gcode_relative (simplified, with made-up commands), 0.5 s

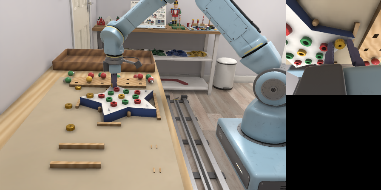R 569 -226 824, 0 0 -100, 20 -98 0, 31. Base. Camera 497 737 1181, -4 -92 -38, -100 3 3

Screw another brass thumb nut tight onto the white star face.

G91 G1 X-10.3 Y-10.0 Z-0.3 A-0.1 B0.1 C56.7 S30.6
